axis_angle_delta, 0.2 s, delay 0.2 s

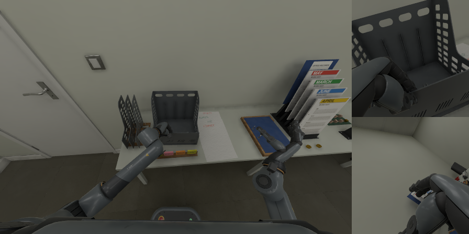R 412 -393 374, 99 3 15, -1 -95 30, 96, tips 17 -13 122, 29 106 123, 6 107 125, -18 107 121. L 538 40 138, 12 -40 -91, -99 -4 -11, 0, tips 17 -39 123, 24 -52 125, 6 -52 124, -14 -43 56. Base. Head 1 48. Camera 129 1 743, 67 1 -74, 1 -100 0

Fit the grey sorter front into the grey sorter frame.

right position: 0.0 0.0 0.0
left position: 0.0 0.0 -1.8; rotation: -0.35 -0.90 0.28 0.1; thumb: 0.5 -2.9 -1.4; index: -0.1 1.8 -0.8; middle: 0.0 1.2 -0.7; ring: 0.0 0.0 0.0
base: 0.0 0.0 0.0
